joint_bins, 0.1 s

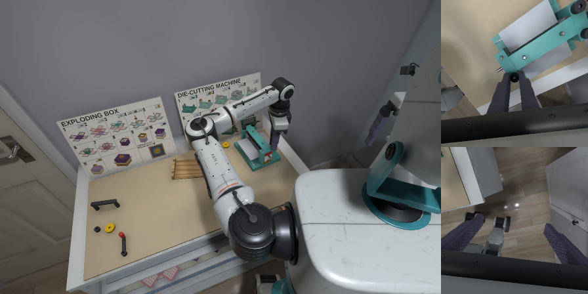R joints 122 51 -95 112 -63 101 -119, 379 -221 257, 0 0 -100, 2 -100 0, 128. L joints 90 28 -83 88 90 -97 -27, 498 117 119, 0 0 -100, 100 4 0, 18. Torso joints 354. Base. Camera -136 272 784, 68 6 -73, 3 -100 -6

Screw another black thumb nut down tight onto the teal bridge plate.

128 128 128 128 128 128 128 255 127 128 129 128 128 127 87 0 128 128 128 128
